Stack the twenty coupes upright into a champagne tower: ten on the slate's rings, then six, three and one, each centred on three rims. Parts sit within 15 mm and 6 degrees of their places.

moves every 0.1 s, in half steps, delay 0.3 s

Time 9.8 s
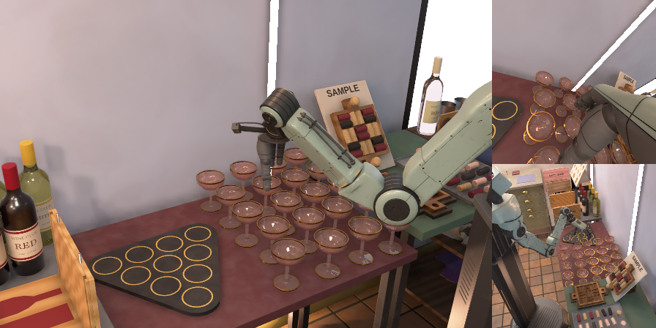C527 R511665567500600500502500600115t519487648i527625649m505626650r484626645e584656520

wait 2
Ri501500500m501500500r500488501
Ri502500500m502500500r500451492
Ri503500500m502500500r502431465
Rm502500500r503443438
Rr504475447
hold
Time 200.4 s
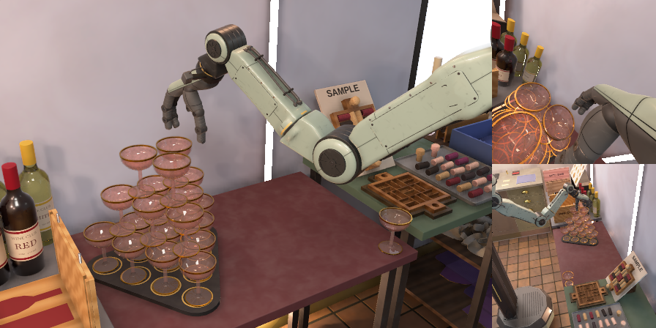C527 R463629555500600500431500573095t520499649i531613650m508613650r487548579e547616492

R604538507
R602540507
R602540509
R600542508
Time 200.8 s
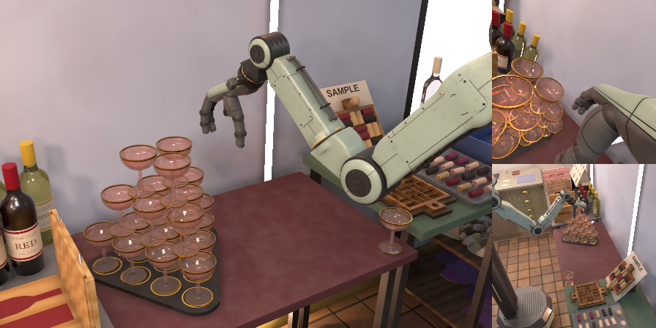C527 R487634557499600500431499573095t520499649i531613650m508613650r487548579e562627490

R598542508
R600542508
R600540508
R598540508
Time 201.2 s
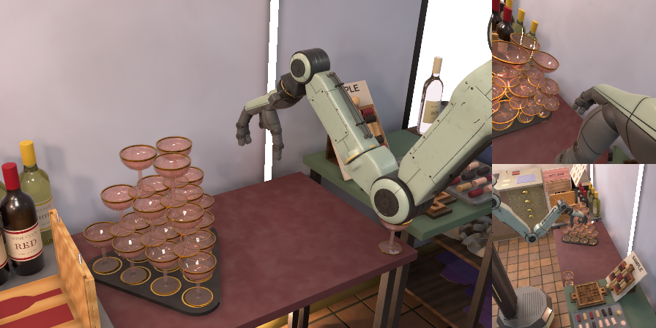C527 R509643559500600500431500573095t520499649i531613650m508613650r487548579e577635484

R598542506
R598542506
R598540508
R600540508
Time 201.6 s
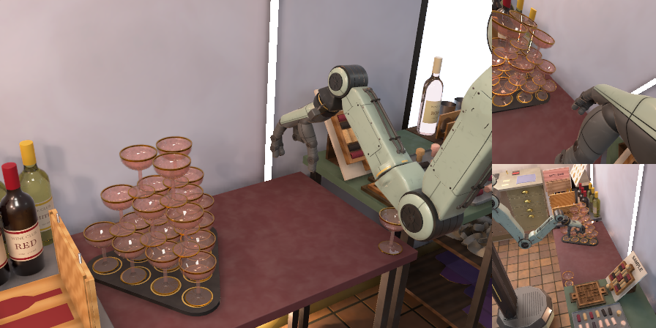C527 R531652561500600500431500573095t520499649i531613650m508613650r487548579e589640477

R600542508
R598544508
R596544508
R596544508
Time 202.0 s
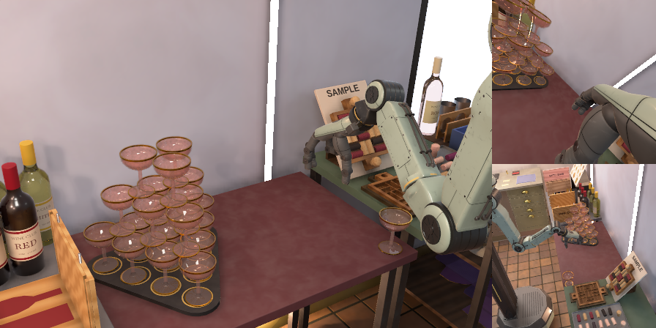C527 R553661562500600500431500573095t520499649i531613650m508613650r487548579e598643470

R596546508
R594550508
R590552507
R578550505
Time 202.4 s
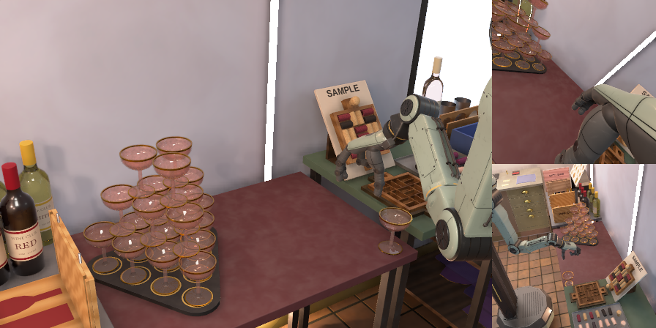C527 R575671564500600500431500573095t520499649i531613650m508613650r487548579e603644466

R562546505
R540538504
R520528503
R506514501
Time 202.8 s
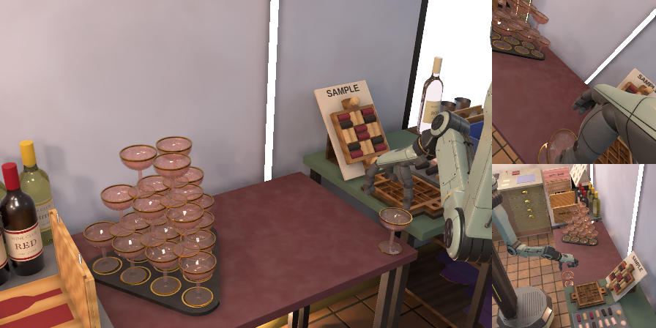C527 R595682566499600500431500573095t520499649i531613650m508613650r487548579e606644465

R502504498
R500500498
hold
R500502500
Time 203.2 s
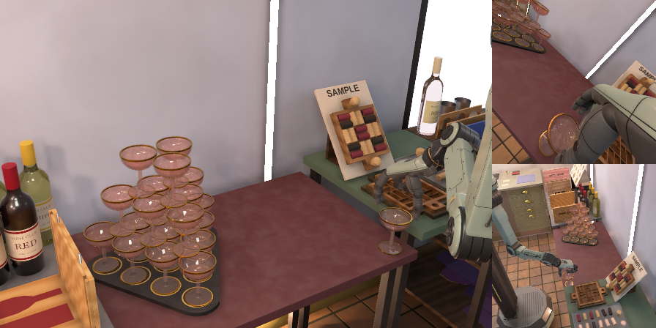C527 R601689567500600500431500573095t520499649i531613650m508613650r487548579e607644465

R500516502
R498528502t500502500i500499500m500499500
R498530500
R500528500i500497500m500498500
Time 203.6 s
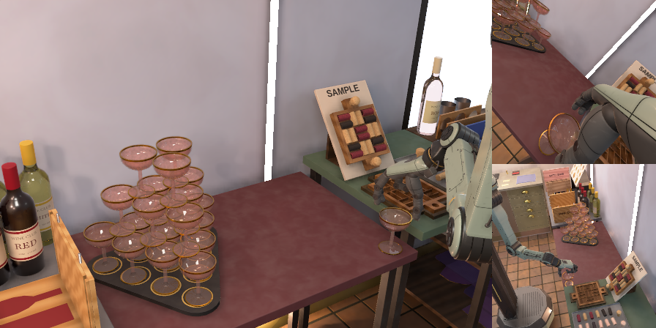C527 R601689566500600500431500573095t520499649i531613650m508613650r487548579e607644465

R500518500t499505500i500494500m500495500
R500508500t499508500i500493500m500492500
Rt500505500i500494500m500490500
Rt500505500i500494500m500495500
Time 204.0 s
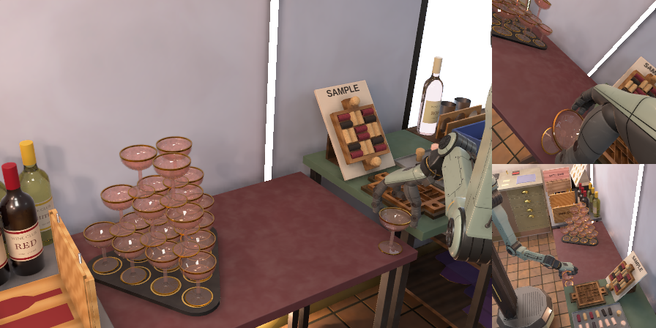C527 R601696567500600499431501573091t520501649i531610650m508611650r487548579e607644464

Rt500503501i500498501m500500499
Rt500509501i500497501m500499500r500500499
Rt501514500i499494500m500496499r500500496
Rt501514500i499492500m500494500
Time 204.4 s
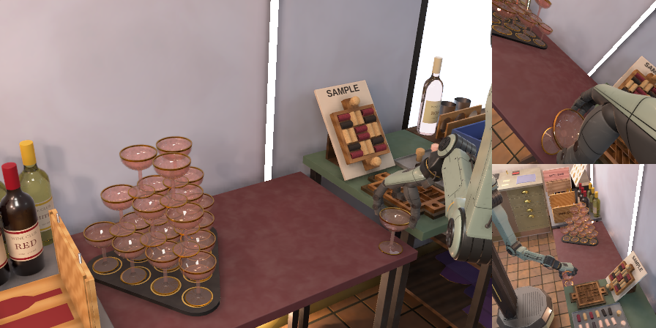C527 R601696567500600500431500573080t519505648i531604650m508604650r487548579e607644464

R500498500r500500496
R500484500t501512500r500500497
R496466499m500494499r500500497
R482446499502498500500r500501497
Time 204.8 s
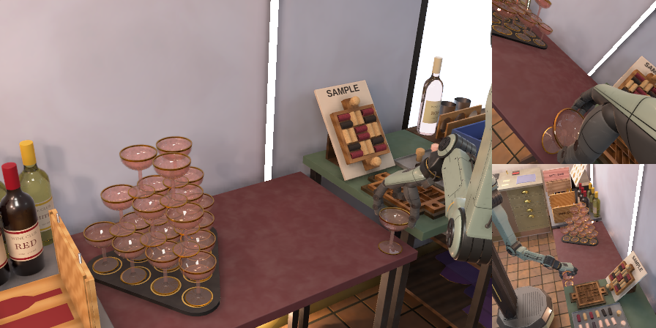C527 R601696567500600500431501573078t519508649i531605650m508605650r487548575e607644464

R464432499
R443426500500498502500t500512500r500501497
R427426500500496502500
R417430500
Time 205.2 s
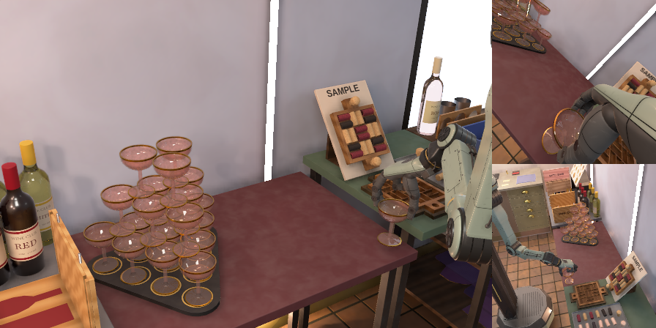C527 R598687566500600501431500572078t520507649i531605650m508604650r487549571e607644464

R413436500498496500500r500501498
R411438499
R409440499500496502500
R409442499500496502500r500501500
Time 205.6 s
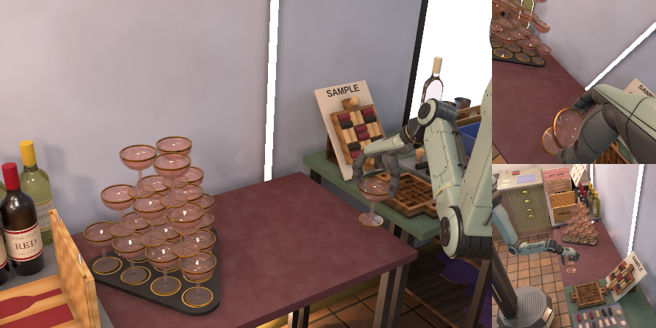C527 R581672566500600500429500571078t519507649i531605650m508604650r487550569e605644467

R409444499500496502500
R408444497500496502500
R408446497
R408444495500496502500
